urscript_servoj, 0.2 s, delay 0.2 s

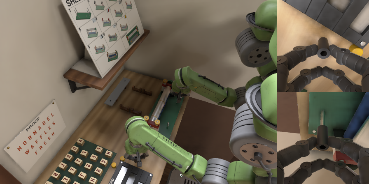R joints -14 -49 56 109 79 156 104, 308 -273 922, 6 -51 -86, 99 14 -2, 11, tips 19 -14 146, 18 14 145, -18 6 142, -18 -6 142. L joints -5 -37 64 83 138 133 -13, 403 137 864, 7 -13 -99, 88 47 0, 11, tips 18 14 146, 18 -13 146, -18 -6 143, -18 5 143. Torso joints 723. Base. Camera 253 525 1678, 25 -66 -71, -93 -37 2
servoj([-0.2408, -0.8628, 0.9826, 1.9023, 1.3821, 2.7165, 1.8087]) # right
rq_move(232) # right
set_thumb([0.019, -0.014, 0.146]) # right
set_index([0.018, 0.014, 0.145]) # right
set_middle([-0.018, 0.006, 0.142]) # right
set_ring([-0.018, -0.006, 0.142]) # right
servoj([-0.0937, -0.6501, 1.1257, 1.4443, 2.4076, 2.3242, -0.2318]) # left
rq_move(232) # left
set_thumb([0.018, 0.014, 0.146]) # left
set_index([0.018, -0.013, 0.146]) # left
set_middle([-0.018, -0.006, 0.143]) # left
set_ring([-0.018, 0.005, 0.143]) # left
set_torso([0.723])
set_base([0.000, 0.000, 0.0000])

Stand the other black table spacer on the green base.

servoj([-0.2410, -0.8633, 0.9851, 1.8998, 1.3805, 2.7180, 1.8071]) # right
rq_move(255) # right
set_thumb([0.019, -0.002, 0.141]) # right
set_index([0.018, -0.004, 0.138]) # right
set_middle([-0.018, -0.004, 0.138]) # right
set_ring([-0.018, 0.003, 0.138]) # right
servoj([-0.0944, -0.6559, 1.1423, 1.4433, 2.3935, 2.3447, -0.2437]) # left
rq_move(255) # left
set_thumb([0.019, 0.001, 0.141]) # left
set_index([0.018, 0.005, 0.138]) # left
set_middle([-0.018, 0.004, 0.138]) # left
set_ring([-0.018, -0.005, 0.138]) # left
set_base([0.000, 0.000, -0.0003])
